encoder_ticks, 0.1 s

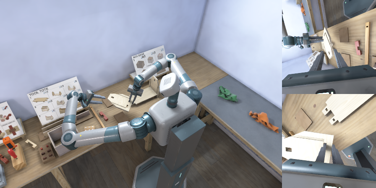R joints 95 22 -102 119 81 -66 -32, 510 21 1039, 11 23 -97, -75 -62 -24, 23. L joints 67 65 -60 99 129 -74 25, 565 269 1157, -4 -80 -59, 3 59 -80, 44. Torso joints 812. Base. Camera -495 649 2342, 57 -41 -71, -57 -82 3
3134,2303,882,3400,2965,1300,1685,23,2810,2787,1362,3171,3519,1202,2333,44,812,0,0,2048

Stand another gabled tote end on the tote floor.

3108,2396,880,3384,2966,1387,1379,0,2787,2758,1360,3210,3507,1267,2358,44,812,0,0,2048
